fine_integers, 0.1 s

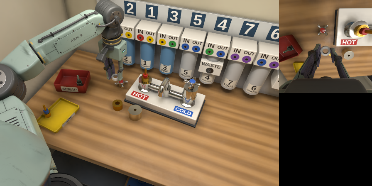R 734 107 117, 0 0 -100, -12 -99 0, 29. Camera 154 -195 689, 65 23 -72, 34 -94 1
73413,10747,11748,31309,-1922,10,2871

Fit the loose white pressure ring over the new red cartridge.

74828,7541,15363,31375,-1847,-17,0
